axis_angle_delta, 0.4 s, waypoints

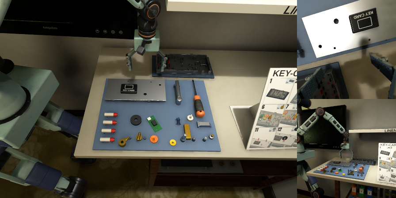R 417 342 52, 0 0 -100, -99 -16 0, 130. Base. Camera 506 -229 613, -7 59 -81, 99 16 3

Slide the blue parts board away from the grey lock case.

position: 0.0 -0.1 -1.1; rotation: 0.94 -0.17 0.31 0.2
base: 0.0 0.0 0.0
